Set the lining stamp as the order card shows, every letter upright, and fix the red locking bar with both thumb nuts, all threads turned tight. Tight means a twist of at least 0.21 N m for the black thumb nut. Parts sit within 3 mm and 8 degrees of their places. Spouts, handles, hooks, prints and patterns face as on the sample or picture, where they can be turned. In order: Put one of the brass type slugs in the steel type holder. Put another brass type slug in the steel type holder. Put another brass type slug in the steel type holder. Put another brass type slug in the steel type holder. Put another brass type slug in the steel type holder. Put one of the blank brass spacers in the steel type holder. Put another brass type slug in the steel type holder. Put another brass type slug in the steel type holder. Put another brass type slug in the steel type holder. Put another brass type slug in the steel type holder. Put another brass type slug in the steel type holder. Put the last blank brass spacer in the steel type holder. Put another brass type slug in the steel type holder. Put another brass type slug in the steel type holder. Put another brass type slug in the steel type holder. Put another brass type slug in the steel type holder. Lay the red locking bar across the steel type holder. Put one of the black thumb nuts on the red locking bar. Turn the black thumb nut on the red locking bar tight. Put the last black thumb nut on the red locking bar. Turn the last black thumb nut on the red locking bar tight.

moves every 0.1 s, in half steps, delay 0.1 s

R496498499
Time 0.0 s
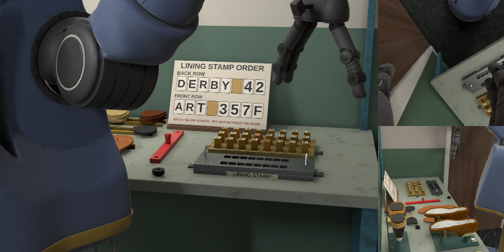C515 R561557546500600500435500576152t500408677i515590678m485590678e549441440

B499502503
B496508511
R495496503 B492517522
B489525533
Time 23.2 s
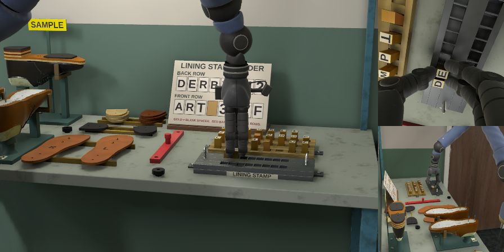C515 R527612621501600505498505400014t500481677i515516677m485519678e493451540

R498480502491500502500t500496500i500505500m500504500
R498468500493500503500
R498462500498504502500m500501500
R505468507500526500500i500502501
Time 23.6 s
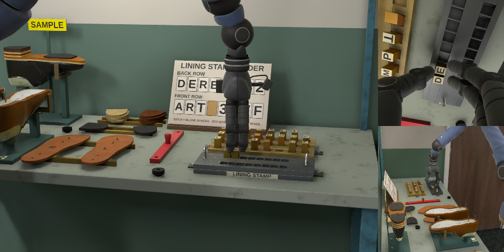C515 R527607621500600500496500400022t500477677i515520677m485522678e490448542

R515480516500550500500
R525490524500572500500
R529496527500590500500i500501500
R530498529500596500500
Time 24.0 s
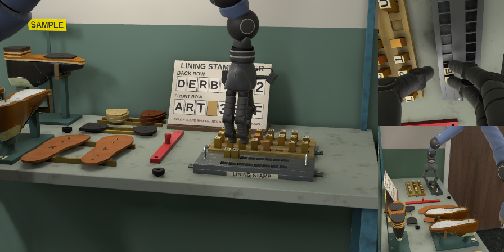C515 R533604626500600500447500415023t500477677i515522678m485522678e495454541

R530498529500598500500
R528496531500596500500e536550514
R528496531500598500500
R530496531500598498500
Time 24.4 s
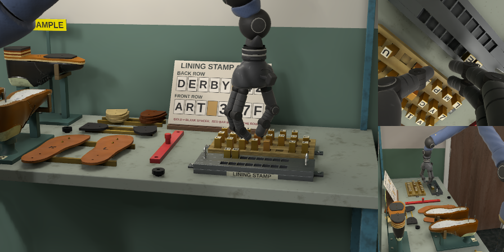C515 R540604633499600500403499475023t500477677i515522678m485522678e502464542

R530498529500596498500
R530498529500596500500
R530498531500598500500
R530498531500598500500e528554529
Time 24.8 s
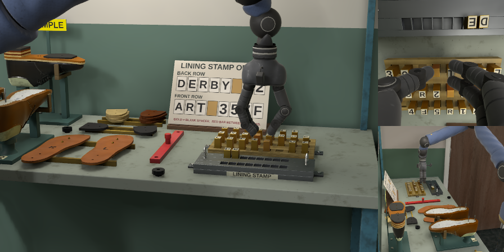C515 R547605640500600500412499547023t500477677i515522678m485522678e509476544

R530496529500596500500
R530496529498596498500
R528496529500596498500
R526496528500590500500e508522539
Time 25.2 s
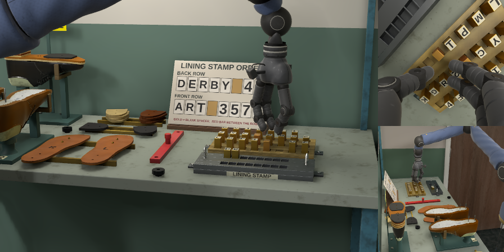C515 R554604647500600500466500594023t500477677i515522678m485522678e514486549

R525498524500582500500e500506545
R516498520500562498500e503514531
R510506512500542498500
R505516503500520498500
